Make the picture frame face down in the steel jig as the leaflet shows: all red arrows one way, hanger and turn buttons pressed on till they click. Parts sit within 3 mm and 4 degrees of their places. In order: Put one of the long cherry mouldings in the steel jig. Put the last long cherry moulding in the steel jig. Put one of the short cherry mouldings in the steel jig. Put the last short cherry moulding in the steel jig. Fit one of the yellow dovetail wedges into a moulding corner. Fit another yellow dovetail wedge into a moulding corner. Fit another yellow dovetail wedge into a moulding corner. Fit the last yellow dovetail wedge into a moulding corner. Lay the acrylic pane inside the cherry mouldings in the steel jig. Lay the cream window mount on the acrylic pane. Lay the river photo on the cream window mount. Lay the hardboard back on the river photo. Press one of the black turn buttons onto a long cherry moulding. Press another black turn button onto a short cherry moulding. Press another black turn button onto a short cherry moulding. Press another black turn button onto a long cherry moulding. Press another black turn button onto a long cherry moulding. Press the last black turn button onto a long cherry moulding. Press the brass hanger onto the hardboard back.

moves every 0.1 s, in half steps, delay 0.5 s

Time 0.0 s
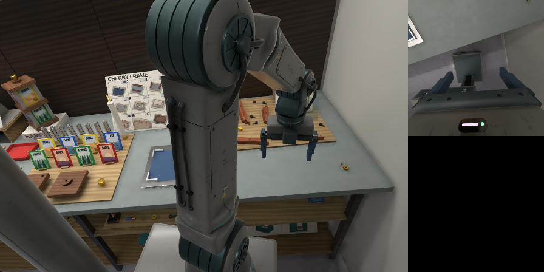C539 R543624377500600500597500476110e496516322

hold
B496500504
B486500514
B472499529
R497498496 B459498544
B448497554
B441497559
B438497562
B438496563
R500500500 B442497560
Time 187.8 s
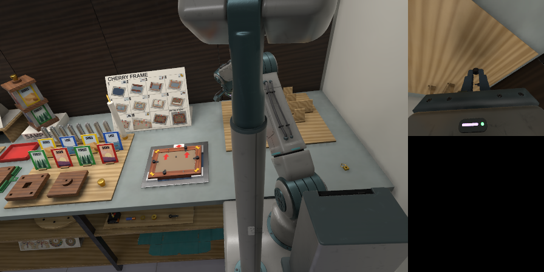C539 R527669514535591523445500584012e531576426

R419500395497506501500e458476449
R419500395498506499500e463480454
R419500395498508499500
R419500395500508500500
R419500395500506500500
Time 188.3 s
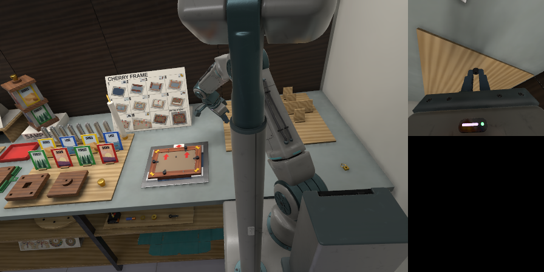C539 R505669486536591520452500588012e520566412

R421500396500506500500
R418500397498508499500
R419502395498508499500
R423506400500506500500
R430508408500506500500
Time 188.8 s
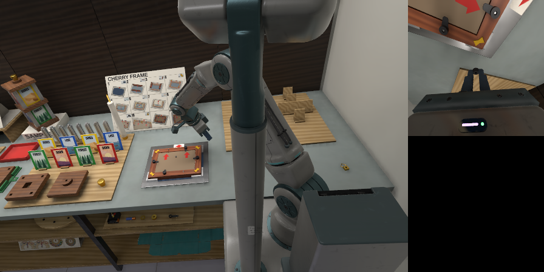C539 R483669458537591518457500590012e511562400

R446512430
R462516451497504501500
R480514474
R494510490
R499508497
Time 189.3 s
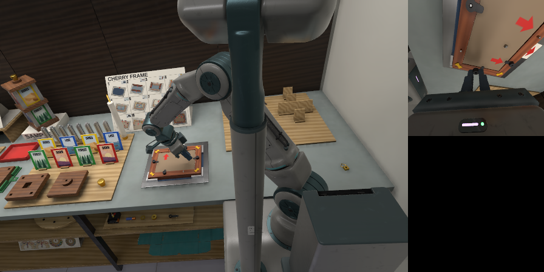C539 R462670432539591516463500593012e501563391

R500506500
hold
hold
hold
hold
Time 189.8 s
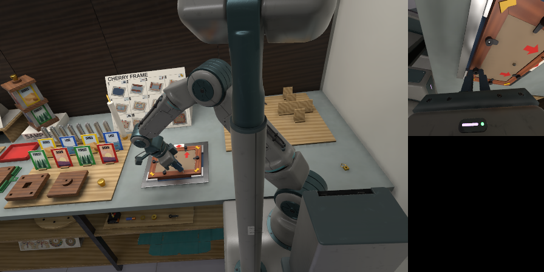C539 R457673425539591514464501593012e497565390

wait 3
R510500503501500498500
R515502506502500496500
R515504506
R510506503
hold
R500504500
R500504500
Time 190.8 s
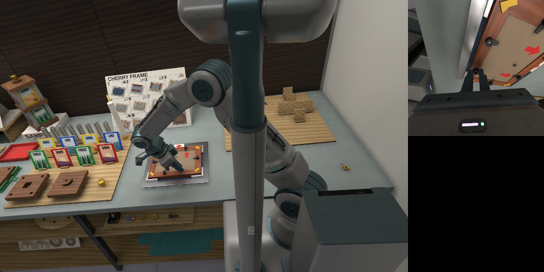C539 R458674426539591514464501593012e497565390

R500504500
R500506500
R500508500
hold
hold
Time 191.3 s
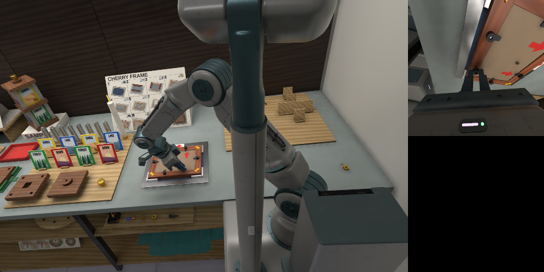C539 R459675426540590515464501593012e497565391

hold
R500504500
R500510500
R500510500
R500510500
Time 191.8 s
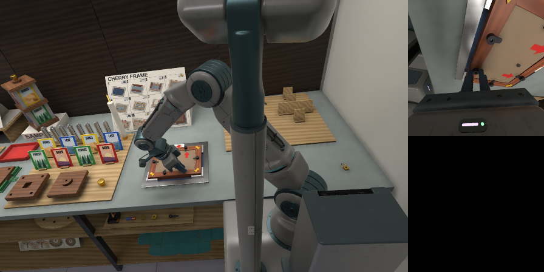C539 R459676426540590515464501593012e496566391

hold
hold
R500502500
R500496500
R500494500
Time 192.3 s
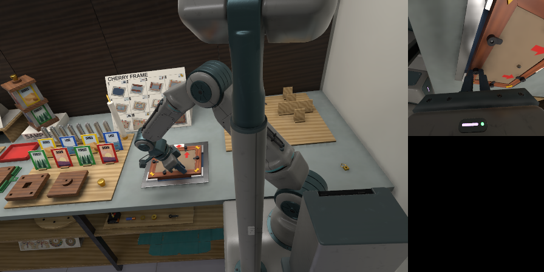C539 R459677426540590515464500593012e496566391

hold
hold
hold
hold
R500502500
R500504500501500498516
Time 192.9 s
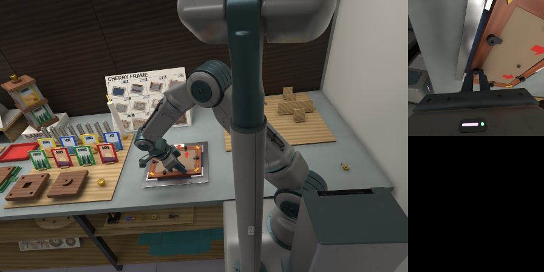C539 R459677426540591515464501593012e496566391

hold
hold
hold
hold
hold
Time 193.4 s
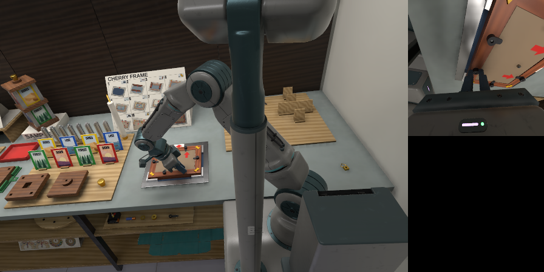C539 R459677426540590515464501593021e496566391

R505484503500500500504
R511468513
R534464538
R560474567499502502500
R579484588
R588492597
R588496599
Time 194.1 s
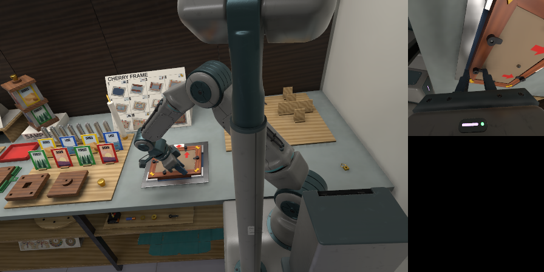C539 R460675427541590515464501593032e498565391

R587498598
R588498599
R588500599
R588500599502502501500
R587500598
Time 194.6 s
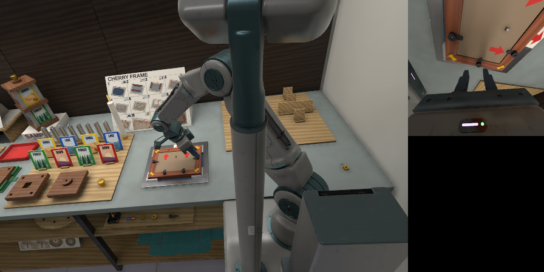C539 R478670447540591514465501594032e509561397

R588500597
R588500599500500500500
R588498599e528528546
R587500598
R586500596
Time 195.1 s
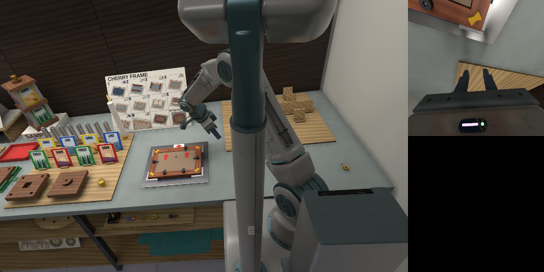C539 R502670473540591514466500594032e519564408

R589500598502502501500
R588500599
R587500598
R588502597
R588502597
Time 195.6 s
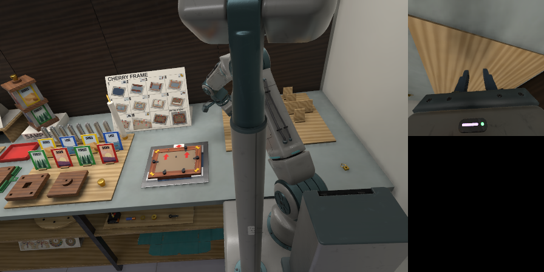C539 R525670499540591513466501594032e527572421

R583506592
R575510586
R559512569502502501500
R542514546
R521514524
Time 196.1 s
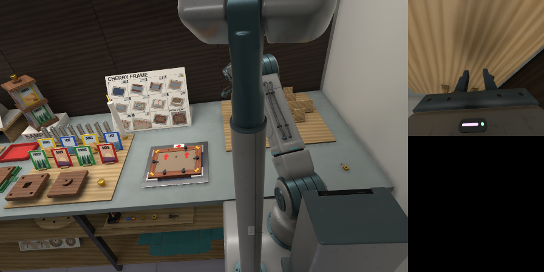C539 R549670524539591513467501594032e539589437

R506512510
R501508503
hold
hold
R500500500
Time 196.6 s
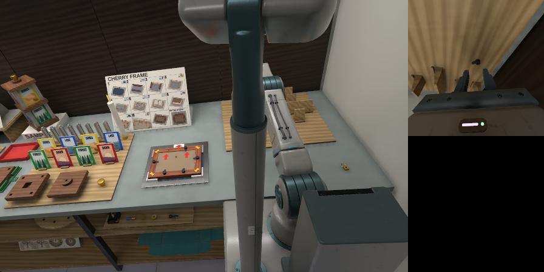C539 R565673542539591513468500595032e546612447

hold
hold
R500518500
R500534500500502500500
R500538500
R500530500
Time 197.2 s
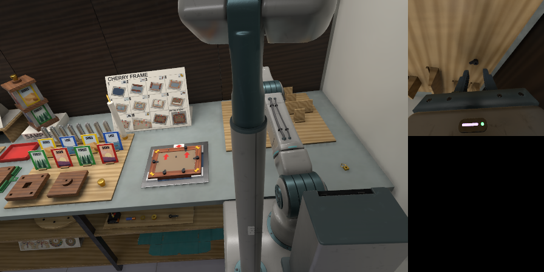C539 R566674543539591513468500595032e546613447

R500518500
hold
hold
R498498499500500500468
hold
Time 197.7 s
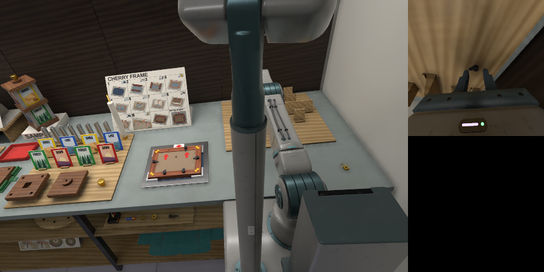C539 R566681543539591513469500595032e546616448

hold
hold
hold
hold
R499480497
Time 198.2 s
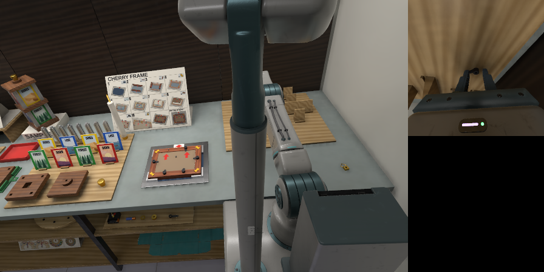C539 R566682543539591513469500595011e546617448

R494462495
R468448479499506502500
R437450461499510502500
R410460443499514502500
R399474435499518502500
R393488432497518501500
R393494429497518501500
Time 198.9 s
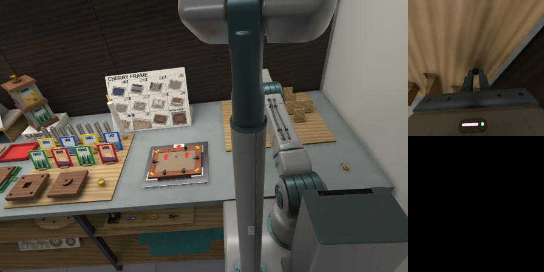C539 R565677542539591513469500595012e545611447

R393498429499518502500
R392498431499518502500
R390500430499518502500
R391500428499520502500
R393500429499520502500
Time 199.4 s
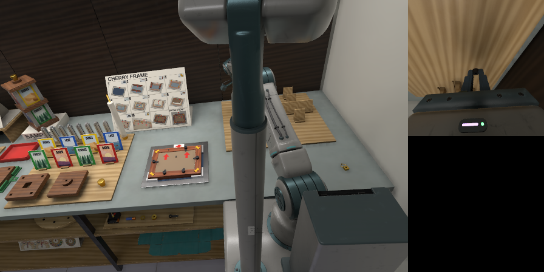C539 R539669527539592507483500598012e531593438

R392500431497518501500
R392500431498518499500
R393500429498518499500
R394500430500518500500
R393500432500518500500
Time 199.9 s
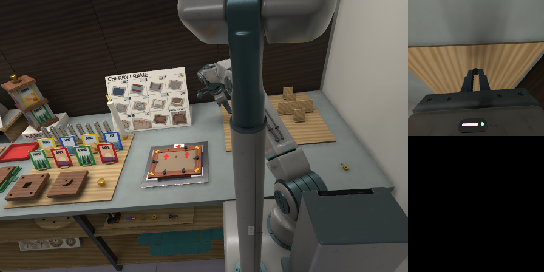C539 R510669508539592500500499600012e517587430

R393500429498518499500
R393502429498518499500
R392502431498518499500
R393504432499518497500
R399506435499516497500
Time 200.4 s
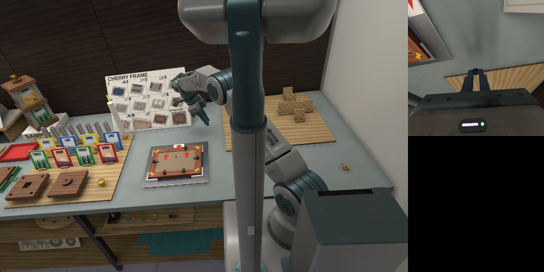C539 R481669490539592494517500599012e503588423

R409508440500514500500
R432512454500512500500
R455514470500508500500
R477514484498504499500
R490512493500502500500
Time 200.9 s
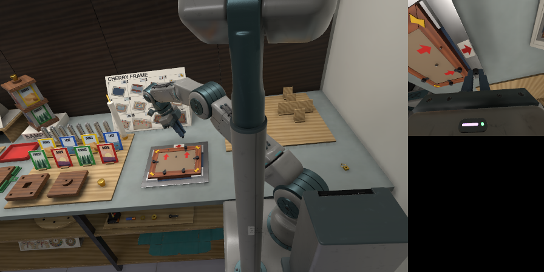C539 R452670472539591487533500594012e488599418

R498508499
hold
hold
hold
hold
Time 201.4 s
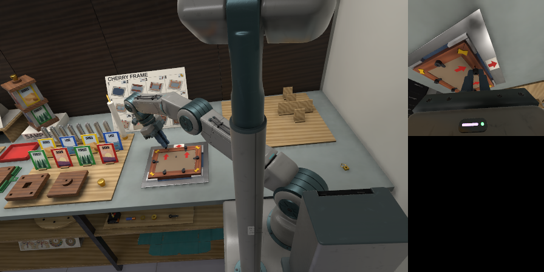C539 R438673463538591483540500592012e481607416

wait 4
R508502497498500499500
R514504494
R512504495
R506504496
hold
R502504501
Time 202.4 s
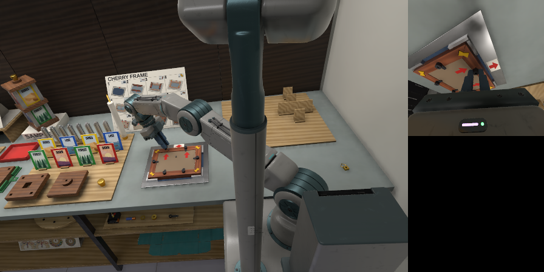C539 R438674463538591484540500591012e481606416

R500504500
R500506500
R500506500
R500506500
hold
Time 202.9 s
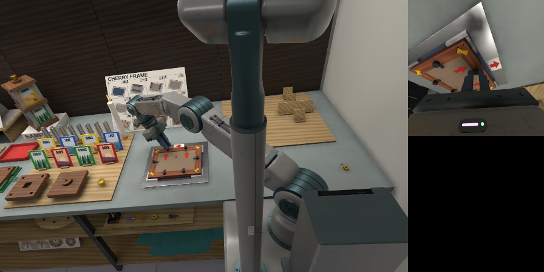C539 R440675462538591483540500591012e482604415

hold
R501500498
hold
hold
R500504500
